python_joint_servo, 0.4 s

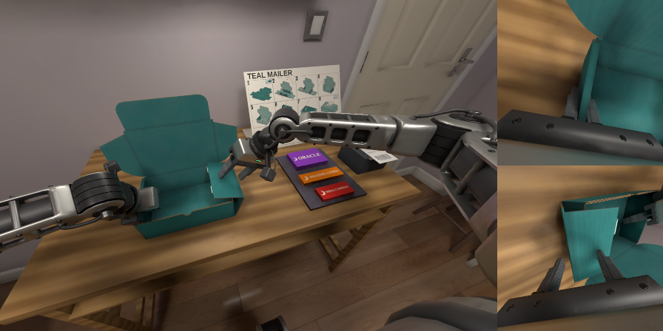R joints 79 49 -87 107 -93 51 -130, 478 -87 82, 25 54 -80, -17 84 52, 60. L joints 72 46 -90 116 -135 76 -104, 476 158 23, 49 0 -87, 0 -100 0, 9. Torso joints 354. Base. Head -17 41. Camera 120 -25 434, 72 -22 -66, -29 -96 0
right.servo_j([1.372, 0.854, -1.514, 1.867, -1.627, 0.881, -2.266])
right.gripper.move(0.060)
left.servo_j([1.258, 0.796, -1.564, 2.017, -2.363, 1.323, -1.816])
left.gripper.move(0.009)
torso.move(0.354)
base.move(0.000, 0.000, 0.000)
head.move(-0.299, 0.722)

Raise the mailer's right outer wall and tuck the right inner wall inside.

right.servo_j([1.438, 0.693, -1.581, 1.912, -1.918, 1.001, -1.938])
right.gripper.move(0.057)
left.servo_j([1.252, 0.791, -1.567, 2.018, -2.381, 1.323, -1.799])
left.gripper.move(0.000)
head.move(-0.297, 0.722)
